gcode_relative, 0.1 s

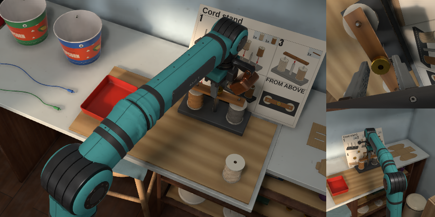R 773 71 142, 0 0 -100, 99 11 0, 40. Camera 73 -390 1123, 42 43 -80, 72 -70 1

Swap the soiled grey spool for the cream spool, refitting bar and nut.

G4 P0
